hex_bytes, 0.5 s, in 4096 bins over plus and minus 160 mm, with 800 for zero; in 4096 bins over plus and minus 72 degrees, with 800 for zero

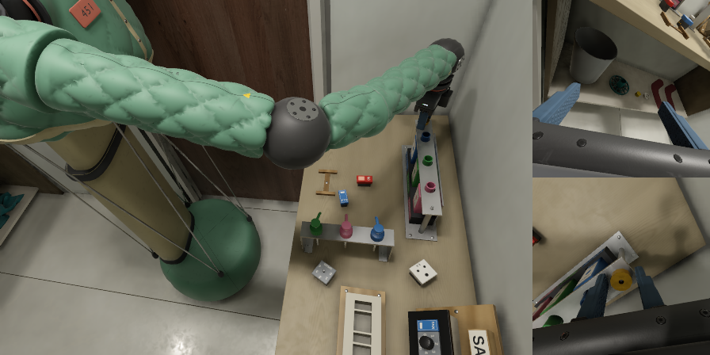R 337 748 693, 0 100 0, 59 1 81, 38. L -174 938 831, 75 44 -50, -38 -33 -86, 110. Base. Camera 1693, -14 80 58, 99 17 0

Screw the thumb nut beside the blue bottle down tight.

80180080880280499AD0B800800800800800800000800800800
